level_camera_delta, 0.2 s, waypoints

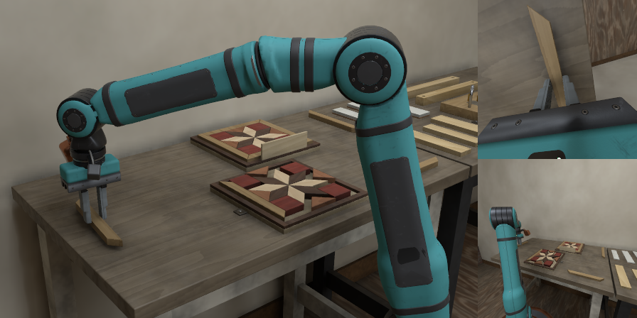R -301 583 1106, 0 100 0, -84 0 -54, 22. Base. Camera 615, 0 38 92, 100 0 0

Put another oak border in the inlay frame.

R533467503500513500478 B500500500
